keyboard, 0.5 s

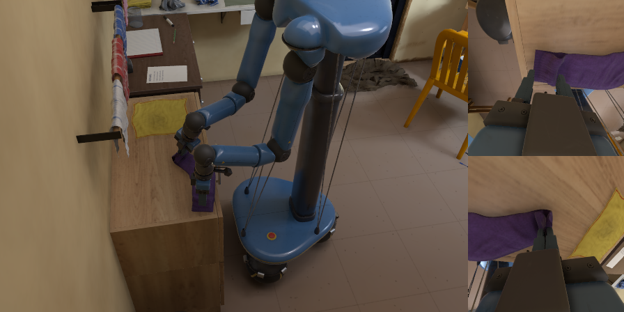R -205 1272 1302, -30 92 24, -73 -38 56, 6. L -106 1271 1054, -6 100 0, 4 1 100, 45. Base. Camera 2124, 1 71 71, 100 -1 0

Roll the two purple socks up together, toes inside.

R> d20 f12 s14 i5 j8 z2
